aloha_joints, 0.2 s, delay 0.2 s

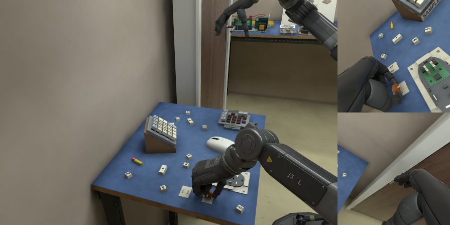R joints 130 43 -80 96 -95 99 -124, 507 -203 305, 1 0 -100, 100 -10 1, 96, tips 15 -12 123, 21 106 124, 4 106 125, -13 107 122, -28 104 102. L joints 85 83 -76 122 65 -64 45, 461 358 21, 0 -1 -100, -100 -1 0, 9, tips 15 -29 124, 16 -64 126, 6 -43 74, -10 -40 66, -22 -39 60. Torso joints 202. Base. Camera 355 844 560, 34 -80 -50, -93 -36 -5
[1.486, 1.452, -1.328, 2.131, 1.127, -1.111, 0.780, 0.10, 0.015, -0.029, 0.124, 0.016, -0.064, 0.126, 0.006, -0.043, 0.074, -0.010, -0.040, 0.066, -0.022, -0.039, 0.060, 2.270, 0.754, -1.402, 1.673, -1.661, 1.734, -2.159, 1.00, 0.015, -0.012, 0.123, 0.021, 0.106, 0.124, 0.004, 0.106, 0.125, -0.013, 0.107, 0.122, -0.028, 0.104, 0.102, 0.202, 0.000, 0.000, 0.000]

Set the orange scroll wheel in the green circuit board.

[1.486, 1.452, -1.328, 2.131, 1.126, -1.111, 0.780, 0.00, 0.016, -0.038, 0.122, 0.017, -0.056, 0.123, 0.007, -0.043, 0.071, -0.010, -0.040, 0.063, -0.021, -0.039, 0.057, 2.270, 0.754, -1.402, 1.673, -1.661, 1.734, -2.159, 1.00, 0.015, -0.012, 0.123, 0.021, 0.106, 0.124, 0.004, 0.106, 0.125, -0.013, 0.107, 0.122, -0.028, 0.104, 0.102, 0.202, 0.000, 0.000, 0.000]
